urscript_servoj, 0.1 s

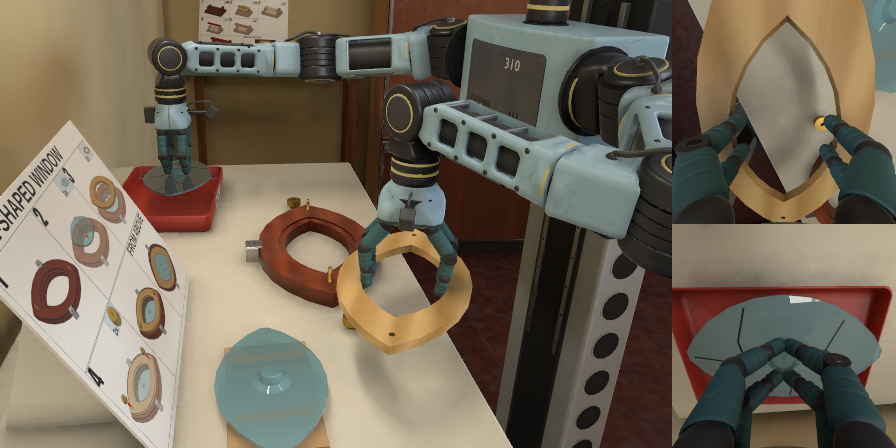R joints 77 44 -67 51 75 -94 -71, 588 -411 86, -1 1 -100, 25 97 1, 0, tips 19 -5 130, 19 6 131, -19 5 131, -19 -7 131. L joints 73 60 -74 133 -95 97 41, 352 182 108, 0 1 -100, 86 -51 0, 80, tips 18 49 132, 19 -47 132, -19 -47 132, -19 49 132. Torso joints 665. Base. Camera 686 822 493, -31 -86 -40, -94 33 3
servoj([1.3406, 0.7708, -1.1776, 0.8870, 1.3100, -1.6478, -1.2451]) # right
rq_move(255) # right
set_thumb([0.019, -0.005, 0.130]) # right
set_index([0.019, 0.006, 0.131]) # right
set_middle([-0.019, 0.005, 0.131]) # right
set_ring([-0.019, -0.007, 0.131]) # right
servoj([1.2808, 1.0473, -1.2873, 2.3259, -1.6636, 1.6936, 0.7175]) # left
rq_move(72) # left
set_thumb([0.018, 0.049, 0.132]) # left
set_index([0.019, -0.047, 0.132]) # left
set_middle([-0.019, -0.047, 0.132]) # left
set_ring([-0.019, 0.049, 0.132]) # left
set_torso([0.665])
set_base([0.000, 0.000, 0.0000])

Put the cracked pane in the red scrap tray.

servoj([1.3174, 0.7437, -1.1838, 0.8227, 1.2882, -1.5942, -1.2805]) # right
set_thumb([0.019, 0.005, 0.126]) # right
set_index([0.019, -0.010, 0.122]) # right
set_middle([-0.019, -0.010, 0.123]) # right
set_ring([-0.019, 0.009, 0.123]) # right
servoj([1.2813, 1.0490, -1.2861, 2.3280, -1.6615, 1.6939, 0.7180]) # left
rq_move(0) # left
set_thumb([0.019, 0.084, 0.119]) # left
set_index([0.019, -0.093, 0.111]) # left
set_middle([-0.019, -0.092, 0.112]) # left
set_ring([-0.019, 0.093, 0.111]) # left
